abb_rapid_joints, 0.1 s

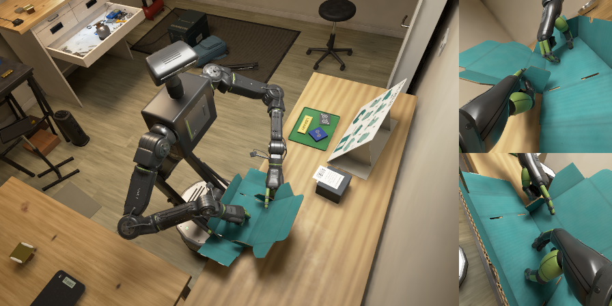R joints 7 61 -24 128 52 -60 11, 375 -228 877, 0 1 -100, 82 57 0, 48, tips 15 14 124, 24 78 125, 6 78 125, -10 40 66, -21 39 59. L joints 59 29 -84 96 68 -28 -7, 458 -60 870, 10 -30 -95, -33 89 -32, 0, tips 29 -85 80, 27 -144 96, 6 -40 64, -10 -38 58, -22 -38 54. Torso joints 452. Base. Camera 751 -705 2138, -36 49 -79, 87 47 -11
T_ROB_R: MoveAbsJ [6.5,60.7,-23.5,127.9,51.7,-59.6,10.8], vmax, fine, tool0;
T_ROB_R: g_MoveTo 48.4;
T_ROB_R: Set_thumb [15.3,14.4,124.5];
T_ROB_R: Set_index [23.7,78.1,125.1];
T_ROB_R: Set_middle [6.5,77.5,124.9];
T_ROB_R: Set_ring [-9.6,40.2,66.2];
T_ROB_R: Set_little [-21.0,39.2,59.4];
T_ROB_L: MoveAbsJ [58.9,29.1,-83.8,95.5,68.5,-28.1,-7.0], vmax, fine, tool0;
T_ROB_L: g_MoveTo 0.0;
T_ROB_L: Set_thumb [29.0,-84.8,80.3];
T_ROB_L: Set_index [26.9,-144.4,95.7];
T_ROB_L: Set_middle [6.0,-40.3,64.4];
T_ROB_L: Set_ring [-10.4,-37.7,58.4];
T_ROB_L: Set_little [-22.1,-37.8,54.4];
Set_torso [451.8];
Set_base [0.0,0.0,0.0];

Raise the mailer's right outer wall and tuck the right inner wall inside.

T_ROB_R: MoveAbsJ [4.9,60.4,-23.9,126.8,50.8,-57.5,10.0], vmax, fine, tool0;
T_ROB_R: g_MoveTo 46.4;
T_ROB_R: Set_thumb [15.2,17.7,125.0];
T_ROB_R: Set_index [23.2,78.0,125.1];
T_ROB_R: Set_middle [6.4,80.3,125.9];
T_ROB_R: Set_ring [-9.6,40.2,65.8];
T_ROB_R: Set_little [-20.7,39.3,59.5];
T_ROB_L: MoveAbsJ [56.2,30.0,-83.2,99.0,61.9,-29.0,-2.2], vmax, fine, tool0;
T_ROB_L: Set_thumb [27.6,-84.8,80.3];
T_ROB_L: Set_index [27.1,-143.2,97.1];
T_ROB_L: Set_ring [-10.4,-37.8,58.2];
T_ROB_L: Set_little [-21.9,-37.8,54.4];
